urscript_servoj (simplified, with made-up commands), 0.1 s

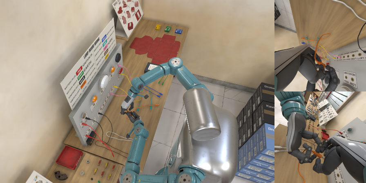R joints 97 53 -99 103 97 -45 -12, 495 -168 200, 0 1 -100, 51 86 0, 13, tips 17 27 107, 18 66 108, 6 44 73. L joints 61 10 -84 100 7 -38 -78, 488 -169 209, 86 -50 11, 29 65 70, 1, tips 18 -35 106, 19 -57 108, 7 -45 62. Torso joints 354. Base. Camera 191 532 1329, 20 -61 -77, -95 -32 0
right: servoj([1.6890, 0.9164, -1.7304, 1.8041, 1.6918, -0.7925, -0.2154])
right: rq_move(221)
right: set_thumb([0.017, 0.027, 0.107])
right: set_index([0.018, 0.066, 0.108])
right: set_middle([0.006, 0.044, 0.073])
left: servoj([1.0664, 0.1737, -1.4708, 1.7399, 0.1307, -0.6598, -1.3687])
left: rq_move(252)
left: set_thumb([0.018, -0.035, 0.106])
left: set_index([0.019, -0.057, 0.108])
left: set_middle([0.007, -0.045, 0.062])
set_torso([0.354])
set_base([0.000, 0.000, 0.0000])

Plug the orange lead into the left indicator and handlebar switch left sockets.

right: servoj([1.7183, 0.9271, -1.7019, 1.7969, 1.7313, -0.8411, -0.2338])
right: set_thumb([0.017, 0.028, 0.107])
right: set_middle([0.006, 0.044, 0.074])
left: servoj([1.0632, 0.1746, -1.4709, 1.7438, 0.1273, -0.6623, -1.3681])
left: rq_move(255)
left: set_thumb([0.019, -0.043, 0.102])
left: set_index([0.020, -0.047, 0.103])
left: set_middle([0.007, -0.044, 0.063])
set_base([0.000, 0.000, 0.0001])
